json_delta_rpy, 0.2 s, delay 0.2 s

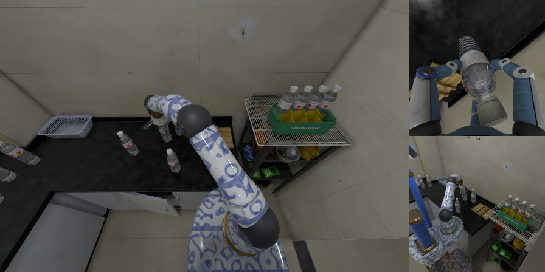R 589 406 226, 32 10 -94, 90 28 33, 58, tips 0 -39 146, 33 18 146, -30 16 146. Base. Head 0 52. Camera 16 151 850, 62 0 -78, 0 -100 0

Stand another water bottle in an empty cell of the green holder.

{"arm": {"position": {"x": -3.8, "y": -41.1, "z": 23.1}, "rotation": {"roll": 0.1, "pitch": 0.1, "yaw": -0.6}, "grip": 0.30, "middle": {"middle_x": 0.2, "middle_y": 1.6, "middle_z": 1.1}}}
